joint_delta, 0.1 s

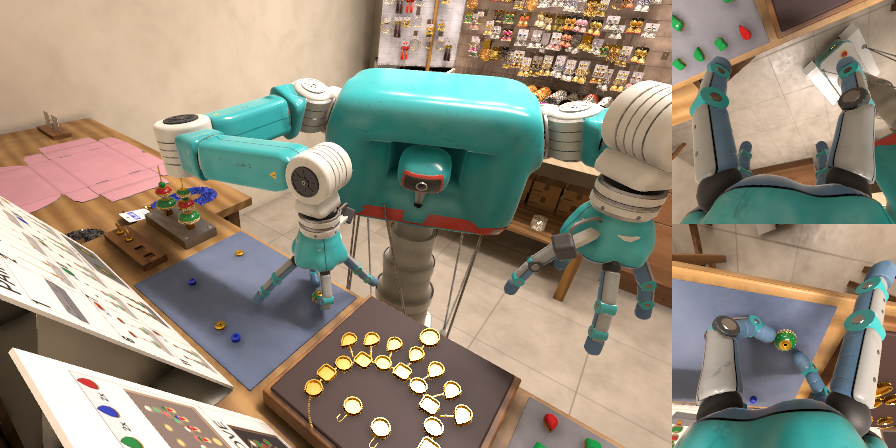R joints 83 46 -63 104 89 -96 45, 452 -133 9, 1 1 -100, 87 50 1, 29, tips 0 -21 111, 92 0 112, 0 22 111, -96 0 108. L joints 92 55 -58 94 -80 105 -28, 485 202 120, -1 0 -100, 0 -100 0, 126, tips 0 73 123, 73 0 123, 0 -73 123, -73 0 123. Torso joints 312. Base. Camera 893 -3 431, -83 -20 -53, -25 97 3

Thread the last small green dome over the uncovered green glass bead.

R489497496499492509497493t500503500i504500496m500495500r500500500 B500500500
